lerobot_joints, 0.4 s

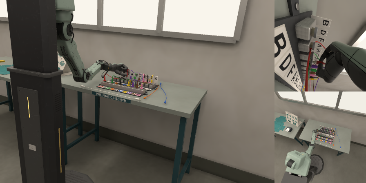R joints -8 33 65 -75 -65 10, 789 -141 939, -3 -93 -37, 97 -12 21, 0, tips 21 42 128, 25 67 130, 8 54 76, -13 52 67. Torso joints 608. Base. Camera -963 -837 1400, 90 31 -31, 34 -94 7
{"j1.pos": -7.7, "j2.pos": 33.3, "j3.pos": 65.0, "j4.pos": -75.2, "j5.pos": -65.5, "j6.pos": 9.7, "grip.pos": 0, "thumb_x.pos": 20.9, "thumb_y.pos": 42.5, "thumb_z.pos": 127.6, "index_x.pos": 24.6, "index_y.pos": 66.5, "index_z.pos": 130.5, "middle_x.pos": 8.1, "middle_y.pos": 54.3, "middle_z.pos": 76.0, "ring_x.pos": -13.3, "ring_y.pos": 51.7, "ring_z.pos": 67.1, "t1.pos": 608.5, "forward.pos": 0.0, "left.pos": 0.0, "turn_left.pos": 0.0}

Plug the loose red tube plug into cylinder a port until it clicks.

{"j1.pos": -7.6, "j2.pos": 33.1, "j3.pos": 64.6, "j4.pos": -75.1, "j5.pos": -65.1, "j6.pos": 10.2, "grip.pos": 0, "thumb_x.pos": 24.3, "thumb_y.pos": 59.0, "thumb_z.pos": 119.2, "index_x.pos": 28.1, "index_y.pos": 49.8, "index_z.pos": 120.3, "middle_x.pos": 8.1, "middle_y.pos": 53.9, "middle_z.pos": 76.2, "ring_x.pos": -13.3, "ring_y.pos": 51.8, "ring_z.pos": 67.0, "t1.pos": 608.5, "forward.pos": -0.1, "left.pos": 0.0, "turn_left.pos": 0.0}
